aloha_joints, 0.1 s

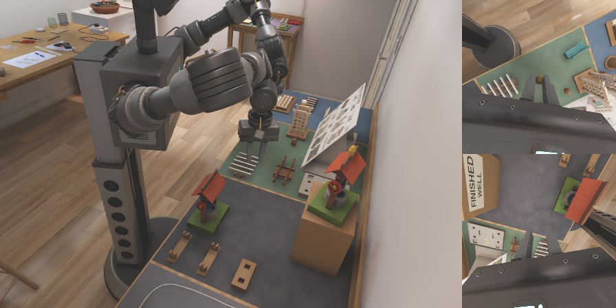R joints 132 35 -115 128 -70 27 79, 421 -240 251, 0 0 -100, -98 -18 0, 26. L joints 126 8 -125 107 -71 37 -61, 455 174 210, -17 28 -94, 85 53 1, 15. Torso joints 742. Base. Camera 358 -997 823, -1 80 -60, 100 6 6
[2.201, 0.141, -2.177, 1.870, -1.244, 0.639, -1.068, 0.14, 2.304, 0.619, -2.006, 2.229, -1.225, 0.471, 1.376, 0.23, 0.742, 0.000, 0.000, 0.000]

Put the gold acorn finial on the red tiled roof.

[2.205, 0.062, -2.088, 1.822, -1.247, 0.749, -0.856, 0.08, 2.303, 0.618, -2.006, 2.228, -1.225, 0.471, 1.377, 0.23, 0.742, 0.000, 0.000, 0.000]
